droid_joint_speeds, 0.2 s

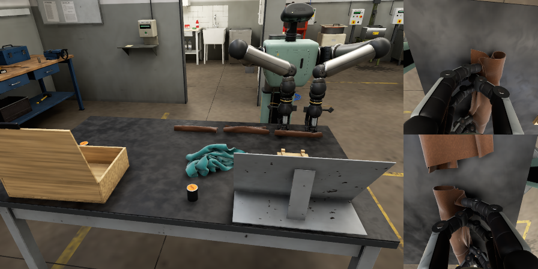R joints 110 22 -114 122 -66 4 15, 426 -73 26, 6 1 -100, -99 13 -5, 0, tips 0 -4 143, 23 -7 142, 0 11 150, -23 -9 142. L joints 109 21 -114 117 -67 5 -3, 445 72 23, 5 0 -100, 99 -12 5, 0, tips 0 5 144, 23 10 141, 0 -10 149, -23 6 143. Torso joints 689. Base. Camera 1741 -428 666, -88 -7 -46, -6 100 -3

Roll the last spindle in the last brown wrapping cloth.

[0.00, 0.00, 0.00, 0.00, 0.00, 0.00, 0.00, 1.00, 0.000, 0.000, 0.000, 0.000, 0.000, 0.000, 0.000, 0.000, 0.000, 0.000, 0.000, 0.000, 0.00, 0.00, 0.00, 0.00, 0.00, 0.00, 0.00, 1.00, 0.000, 0.000, 0.000, 0.000, 0.000, 0.000, 0.000, 0.000, 0.000, 0.000, 0.000, 0.000, 0.000, 0.000, 0.000, 0.00]
